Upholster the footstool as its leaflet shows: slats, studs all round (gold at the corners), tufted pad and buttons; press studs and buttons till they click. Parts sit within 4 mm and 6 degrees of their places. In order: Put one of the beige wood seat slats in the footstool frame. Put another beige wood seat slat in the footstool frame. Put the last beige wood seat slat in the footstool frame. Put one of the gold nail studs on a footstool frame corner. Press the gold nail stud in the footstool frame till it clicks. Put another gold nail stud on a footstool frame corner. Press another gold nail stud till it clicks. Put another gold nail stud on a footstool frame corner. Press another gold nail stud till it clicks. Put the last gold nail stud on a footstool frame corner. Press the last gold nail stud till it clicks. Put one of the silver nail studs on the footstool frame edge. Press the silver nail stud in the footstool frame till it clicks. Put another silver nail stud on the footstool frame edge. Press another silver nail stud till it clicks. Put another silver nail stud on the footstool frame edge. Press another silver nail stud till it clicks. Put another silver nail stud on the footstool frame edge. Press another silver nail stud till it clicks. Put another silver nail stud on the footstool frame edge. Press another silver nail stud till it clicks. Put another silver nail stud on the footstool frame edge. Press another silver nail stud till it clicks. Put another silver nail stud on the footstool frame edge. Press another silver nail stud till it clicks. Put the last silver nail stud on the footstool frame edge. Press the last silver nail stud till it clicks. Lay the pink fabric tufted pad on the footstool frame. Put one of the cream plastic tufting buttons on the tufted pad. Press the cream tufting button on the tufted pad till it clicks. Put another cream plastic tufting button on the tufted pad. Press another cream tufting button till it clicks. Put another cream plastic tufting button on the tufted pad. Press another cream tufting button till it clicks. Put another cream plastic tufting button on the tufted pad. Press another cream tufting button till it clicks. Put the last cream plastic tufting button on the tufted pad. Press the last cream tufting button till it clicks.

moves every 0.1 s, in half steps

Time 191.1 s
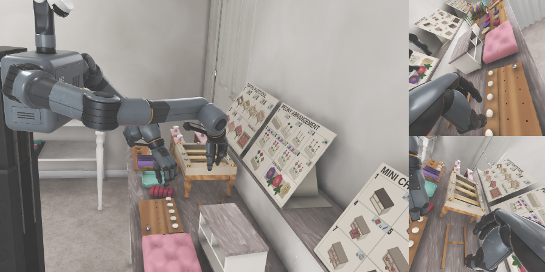C518 R519622555500600500531500595042t517517624i526576624m506576625r487540566e440563484 L475655572506599510428497570013t516474624i525433625m506456574r487460567e416609668

L481534399497506499500
L482536401497506499500
L480536402497506499500
L479536400496506497500
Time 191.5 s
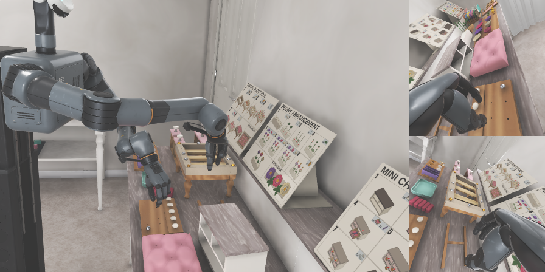C518 R519622555500600500531500595042t517517624i526576624m506576625r487540566e440563484 L471663550506599508432498573013t516474624i525433625m506456574r487460567e420617651

L482534406
L485532415497504499500
L488532443
L494530472
